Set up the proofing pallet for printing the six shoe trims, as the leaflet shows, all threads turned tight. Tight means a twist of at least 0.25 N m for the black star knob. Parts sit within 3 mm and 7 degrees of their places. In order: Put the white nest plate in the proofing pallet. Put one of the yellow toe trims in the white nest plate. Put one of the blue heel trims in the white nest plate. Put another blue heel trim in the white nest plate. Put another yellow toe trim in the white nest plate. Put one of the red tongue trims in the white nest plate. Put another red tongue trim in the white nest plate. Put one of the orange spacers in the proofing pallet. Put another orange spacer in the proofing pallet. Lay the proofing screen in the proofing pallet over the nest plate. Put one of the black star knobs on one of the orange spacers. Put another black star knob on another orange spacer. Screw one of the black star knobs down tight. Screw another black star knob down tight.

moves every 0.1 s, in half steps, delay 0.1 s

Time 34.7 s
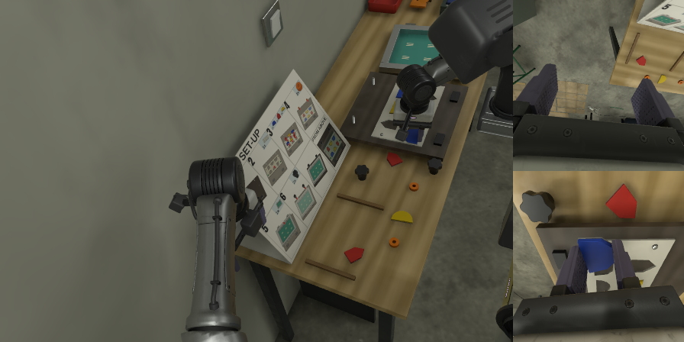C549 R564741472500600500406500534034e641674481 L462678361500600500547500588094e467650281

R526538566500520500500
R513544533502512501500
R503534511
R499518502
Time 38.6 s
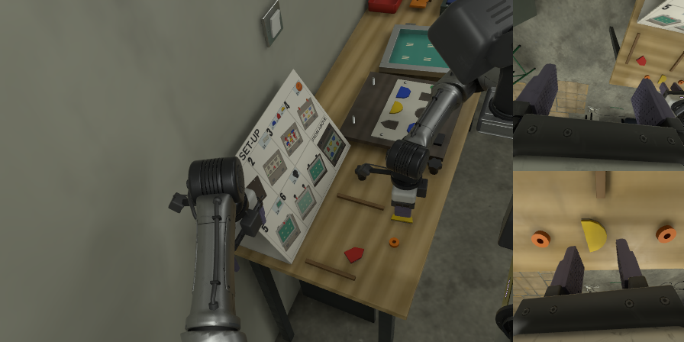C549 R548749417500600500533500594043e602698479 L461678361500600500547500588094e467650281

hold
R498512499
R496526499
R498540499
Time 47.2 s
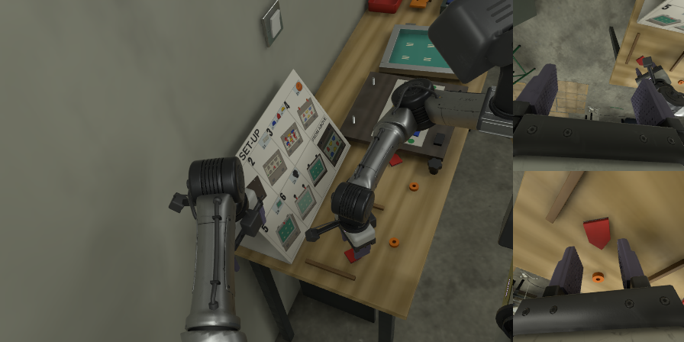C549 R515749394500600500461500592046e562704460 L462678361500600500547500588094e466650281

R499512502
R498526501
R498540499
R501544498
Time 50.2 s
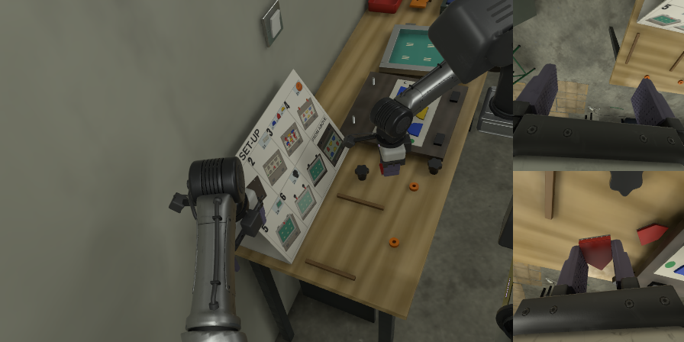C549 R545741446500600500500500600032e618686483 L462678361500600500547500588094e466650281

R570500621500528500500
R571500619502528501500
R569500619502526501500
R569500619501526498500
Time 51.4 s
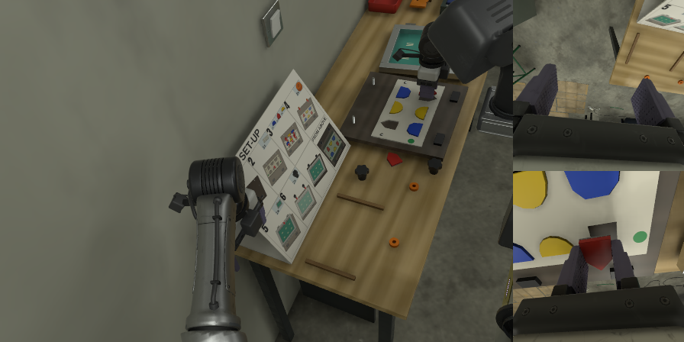C549 R586746514500600500547501588032e652669477 L462678361500600500547500588094e466650281

R498516499
hold
hold
hold
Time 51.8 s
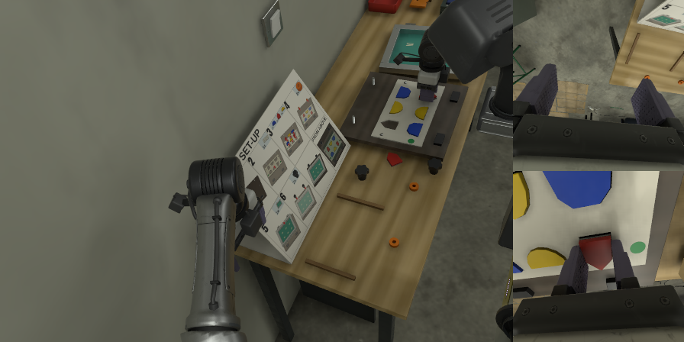C549 R586750515500600500547500588032e650670478 L462678361500600500547500588094e466650281

R499502498
R500506500
R500508500
R500508500
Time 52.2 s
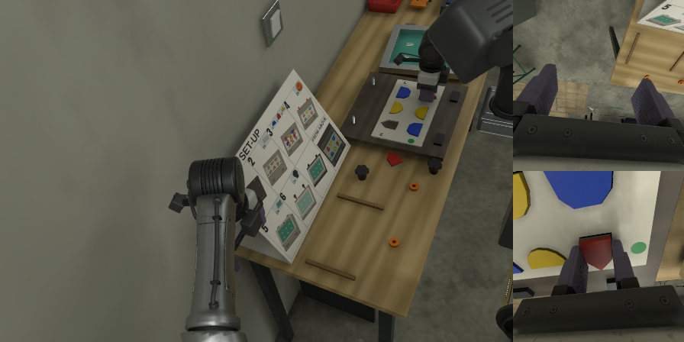C549 R586751515500600500547500588032e650670478 L462678361500600500547500588094e466650281

hold
hold
hold
R500500500500500500510
hold
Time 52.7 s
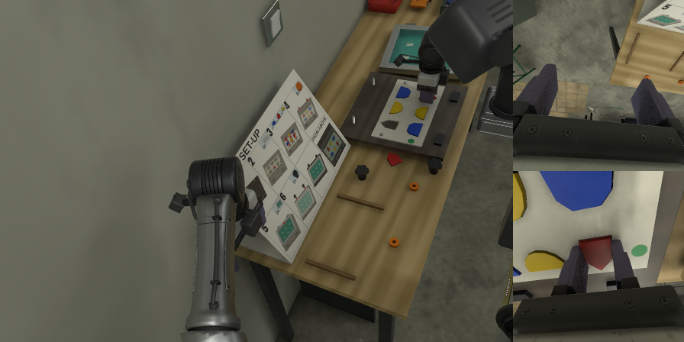C549 R586752515500600500547500588032e650671478 L462678361500600500547500588094e466650281

hold
hold
R500496500
R500482500
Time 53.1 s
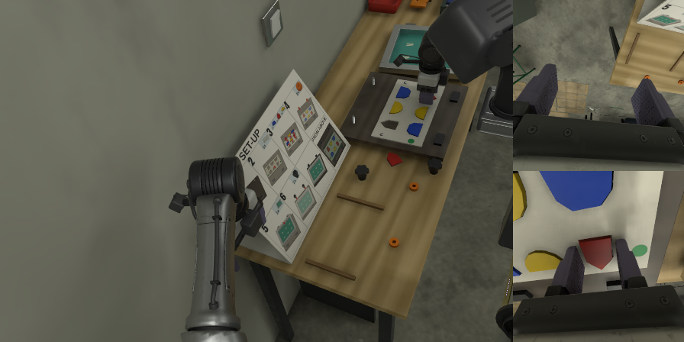C549 R586752515500600500547500588042e650671478 L462678361500600500547500588094e466650281

R496464493500502500500
R479450465500512500500
R460450432500524500500
R442466401500538500500
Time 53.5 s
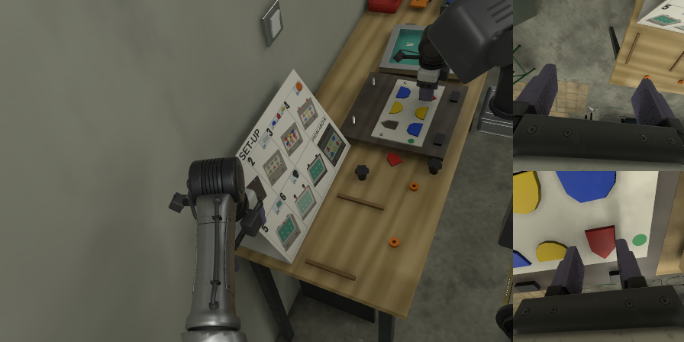C549 R584745512500600500550500587042e652669477 L462678361500600500547500588094e466650281

R434486384500546500500
R430498379500550500500
R430502379500554500500e455526518
R429510381498554499500
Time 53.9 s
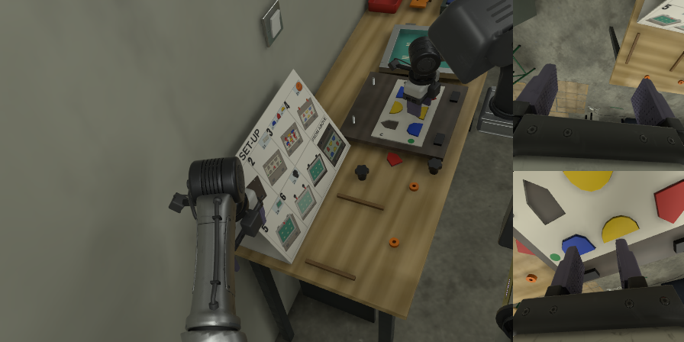C549 R572741491500600500573500568042e649670478 L462678361500600500547500588094e466650281

R430516383500550500500
R441530397498542499500
R452536415499532502500
R467532442499522502500
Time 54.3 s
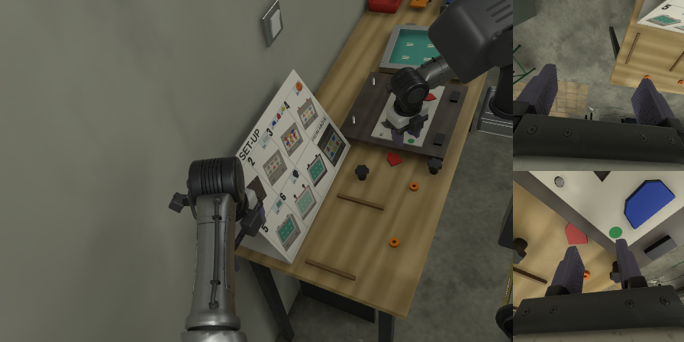C549 R558744467500600500592500540042e636678481 L461678361500600500547500588094e466650281

R479524465500514500500
R490512485
hold
hold
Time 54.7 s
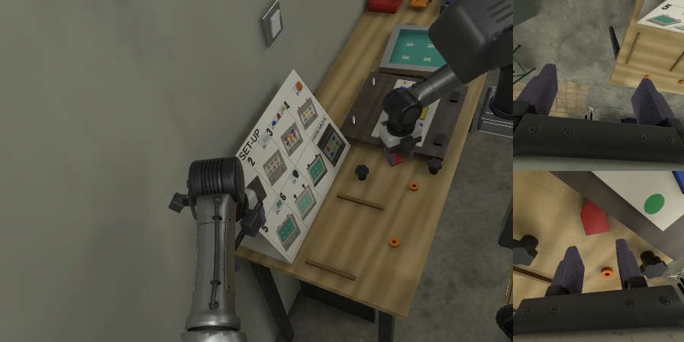C549 R553749459500600501596500529042e629684482 L462678361500600500547500588094e467650281

R502500501
hold
hold
R501512498498498499500
R502526499498496499500
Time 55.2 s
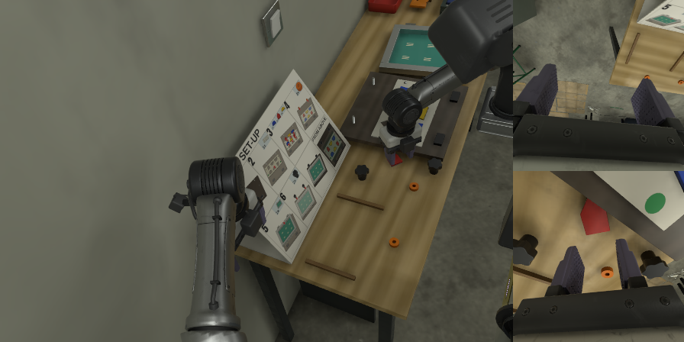C549 R553749459500600500596500529042e629684482 L462678361500600500547500588094e466650281

R502540499500496500500
R500544500
R500536500
R500522500
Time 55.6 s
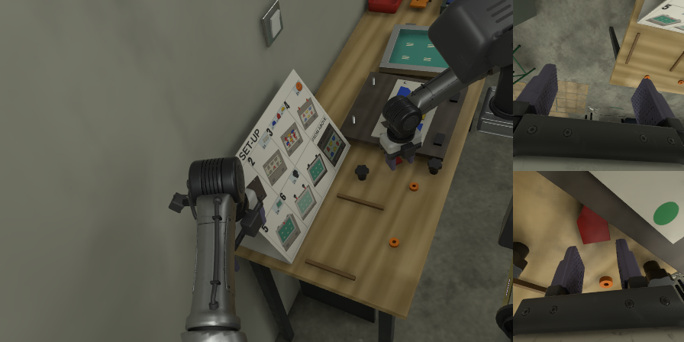C549 R553756458500600500595500531042e628687482 L462678361500600500547500588094e466650281

R500510500
R500504500
hold
hold
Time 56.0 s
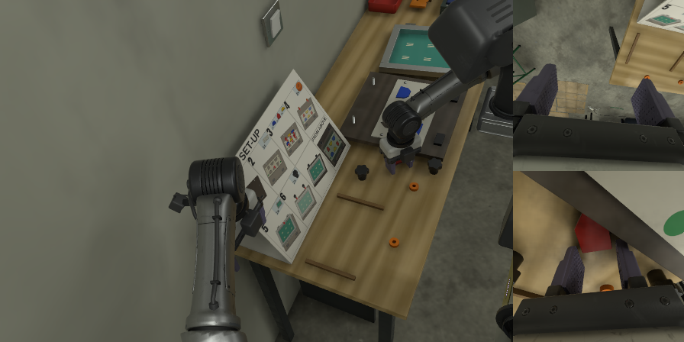C549 R553759458500600500595500531042e627688481 L462678361500600500547500588094e466650281

R500500500500500500485
hold
R500500500
hold
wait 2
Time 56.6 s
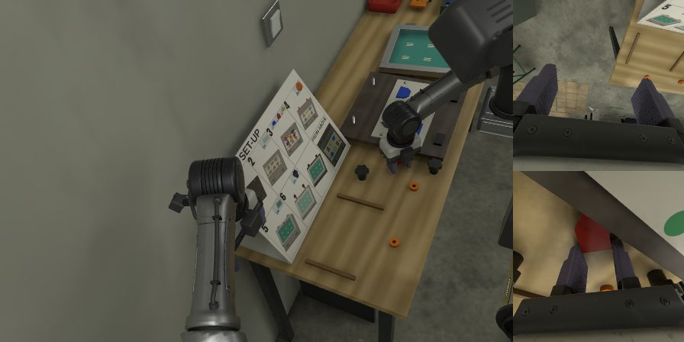C549 R553759458500600500595500531033e628688481 L462678361500600500547500588094e466650281

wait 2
R497492497500500500490e495492503
R488478492
R485446494500494500500
R490408497500484500500
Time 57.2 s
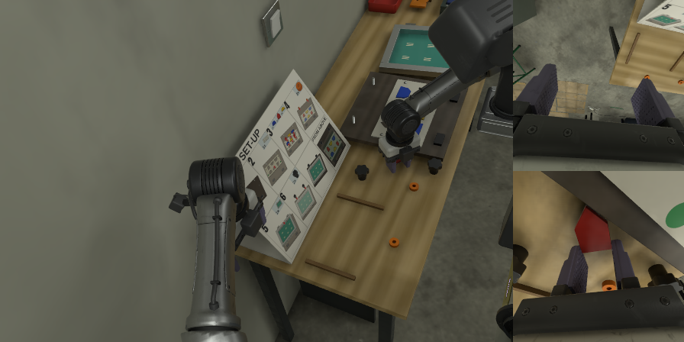C549 R552756457500600500595500531033e627687482 L462678361500600500547500588094e466650281

R505404531500466500500
R524440582500444500500
R534478623498430499500
R539494637500424500500
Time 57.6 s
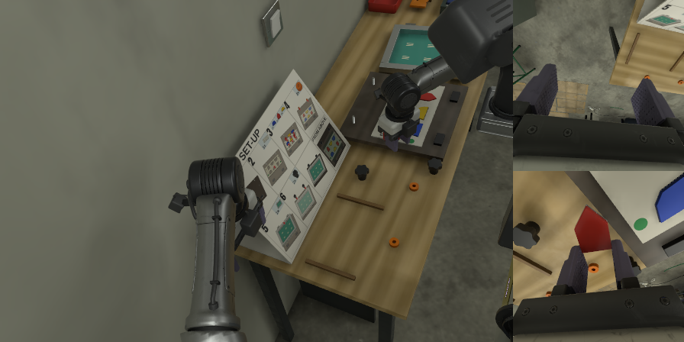C549 R554741467500600500582500558032e631680482 L461678361500600500547500588094e466650281

R532512616502432501500
R522536580502446501500
R513550541500466500500
R504544516
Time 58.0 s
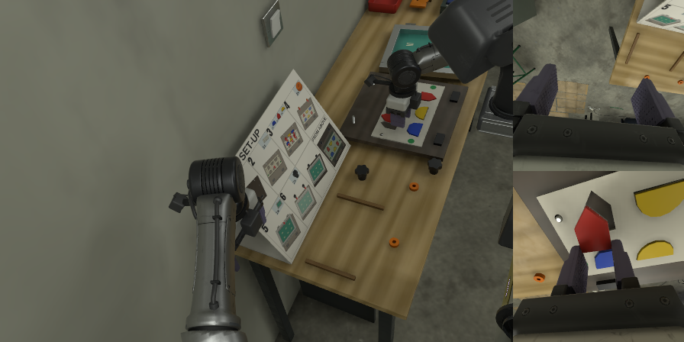C549 R560745488500600499550501586032e638676481 L462678361500600500547500588094e466650281

R501526502
hold
R500502500
hold
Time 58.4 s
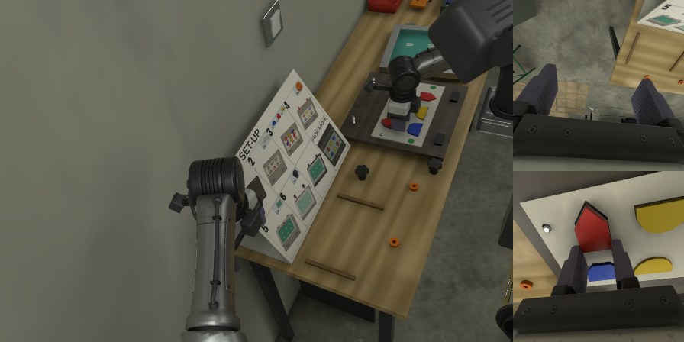C549 R560750489500600499547501588032e638678481 L462678361500600500547500588094e466650281

hold
R498504499
R498508499502498499500
R500510500
R500508500
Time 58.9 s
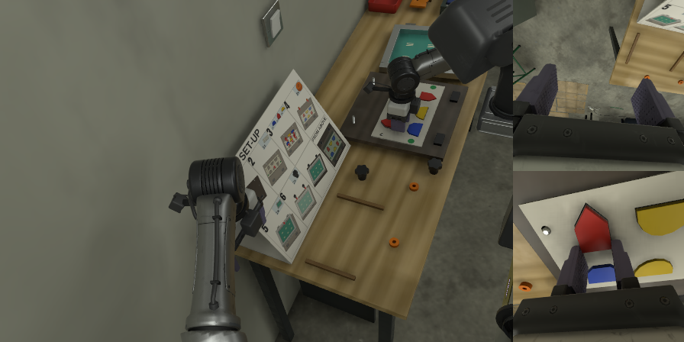C549 R560751489500600500547500588032e637678481 L462678361500600500547500588094e466650281

hold
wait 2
R500500500500500500510
R500500500500500500507
hold
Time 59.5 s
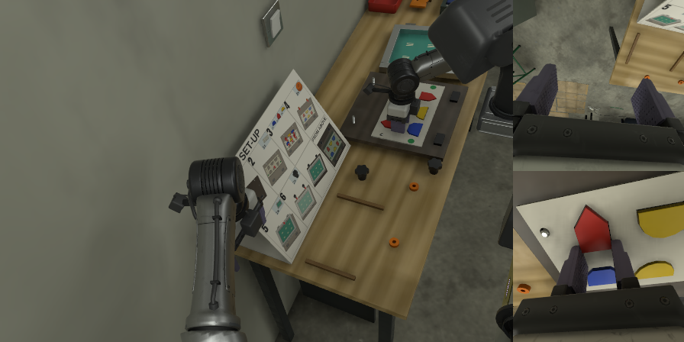C549 R560752489500600500547499588032e637679481 L462678361500600500547500588094e466650281

hold
R501490498
R501474498
R500456479
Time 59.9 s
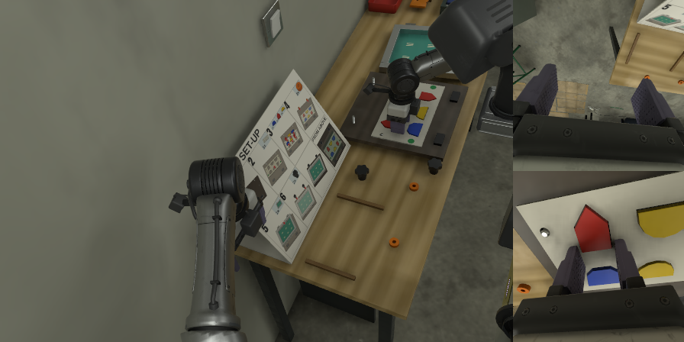C549 R560751489500600500547499588039e637679481 L462678361500600500547500588094e466650281

R499446441
R497456403
R497478376
R498498366498500499500e482506505
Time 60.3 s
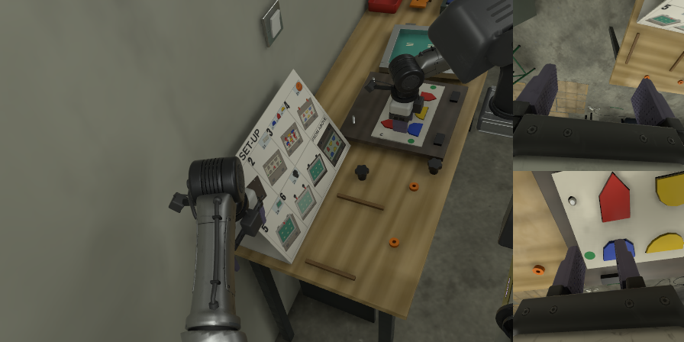C549 R560742479500600501547499588039e639676481 L462678361500600500547500588094e466650281

R497512362
R498522374
R499536391
R499536418
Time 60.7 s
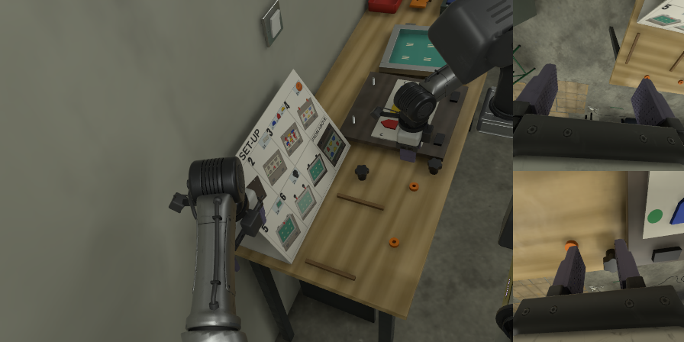C549 R559743452500600501547499588039e633680482 L462678361500600500547500588094e467650281

R499530446
R500518471
hold
R501502498
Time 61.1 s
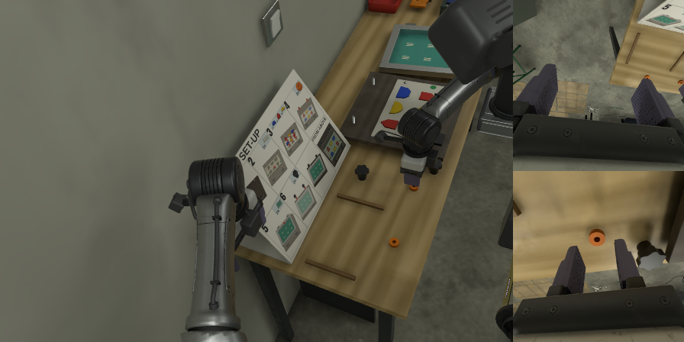C549 R559749439500600500547500588039e627686482 L462678361500600500547500588094e467650281

hold
hold
R500512500499500502496
R500526500
R502540501500500500500
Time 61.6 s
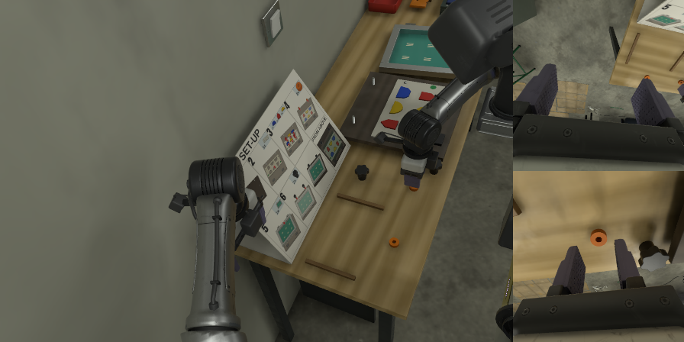C549 R559750439500600500547500588039e627686482 L462678361500600500547500588094e467650281

R500544500
R500536500
R500522500
R500510500
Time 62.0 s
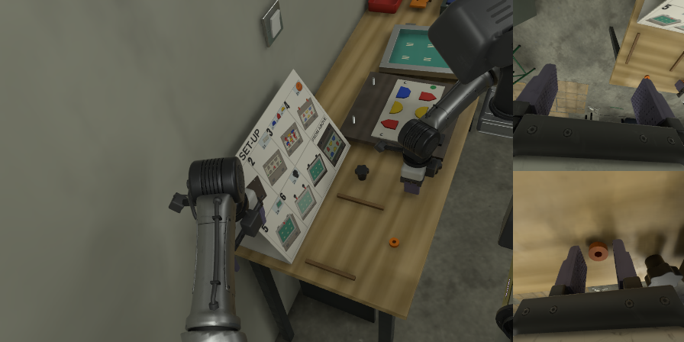C549 R559758439500600500547500588035e626690481 L462678361500600500547500588094e467650281

hold
hold
hold
R500500500500500500476
hold
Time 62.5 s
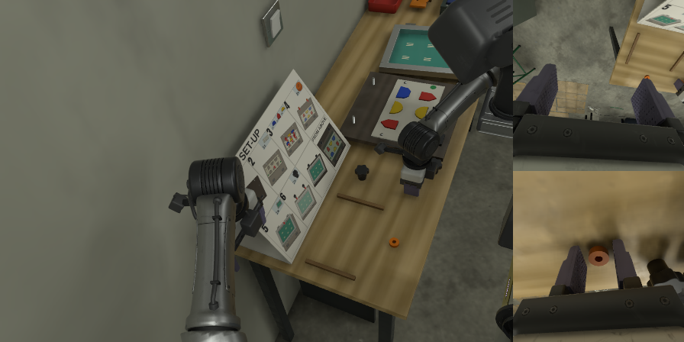C549 R559759439500600500547500588035e626690481 L462678361500600500547500588094e467650281

hold
hold
hold
hold
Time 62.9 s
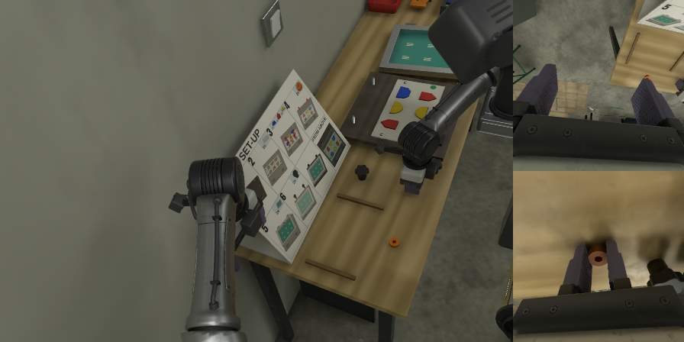C549 R559759439500600500547500588021e626690481 L462678361500600500547500588094e467650281

R500492500
R500476500
R499446502
R498416508
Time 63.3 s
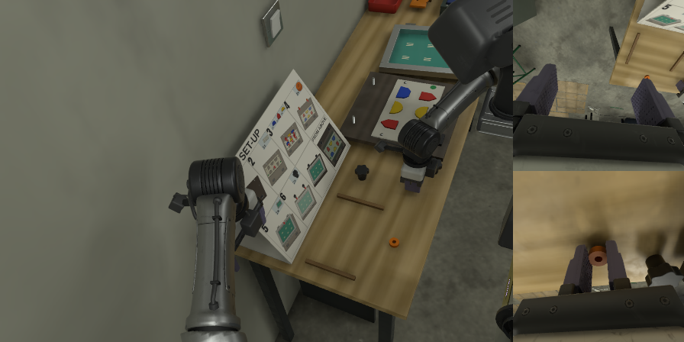C549 R559756439500600500547500588021e626689481 L462678361500600500547500588094e467650281

R486404527
R470412558
R455438587
R445468607
